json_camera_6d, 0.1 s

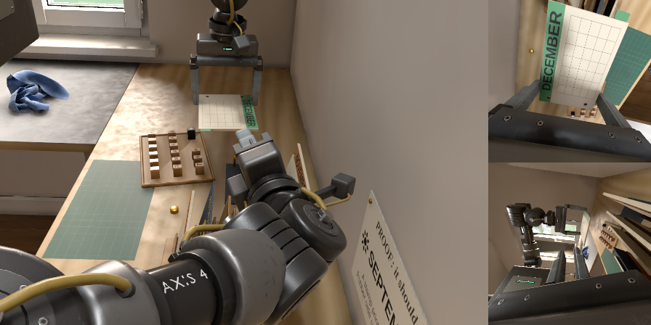R 4 -26 619, -25 -54 81, 28 76 59, 16. L -37 -127 869, -5 84 54, -100 0 -9, 104. Base. Camera 602, 4 -84 -54
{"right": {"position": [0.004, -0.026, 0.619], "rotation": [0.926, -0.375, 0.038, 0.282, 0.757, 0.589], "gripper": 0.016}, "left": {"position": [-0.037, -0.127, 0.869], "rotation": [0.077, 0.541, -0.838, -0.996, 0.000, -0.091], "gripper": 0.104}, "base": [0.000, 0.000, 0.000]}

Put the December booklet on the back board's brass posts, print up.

{"right": {"position": [0.016, -0.009, 0.592], "rotation": [0.886, -0.448, -0.124, 0.431, 0.691, 0.581], "gripper": 0.016}, "left": {"position": [-0.023, -0.100, 0.915], "rotation": [0.061, 0.540, -0.840, -0.997, 0.000, -0.072], "gripper": 0.090}, "base": [0.000, 0.000, 0.000]}
